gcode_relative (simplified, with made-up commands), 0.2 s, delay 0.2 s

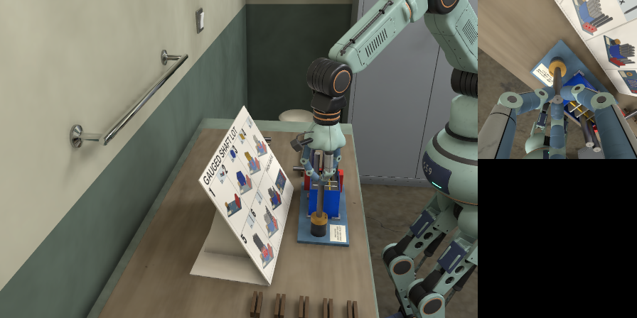R 521 216 189, 0 0 -100, -8 -100 0, 10, tips 0 -12 146, 11 7 146, -12 7 146. Base. Camera 873 1107 750, -15 -87 -47, -98 18 -3

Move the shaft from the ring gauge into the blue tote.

G91 G1 X0.0 Y-0.3 Z15.5 A0.0 B0.0 C0.0 S8.3
M100 (thumb) 0.0 1.5 -1.0
M100 (index) -1.5 -1.1 -1.5
M100 (middle) 1.6 -1.0 -1.6
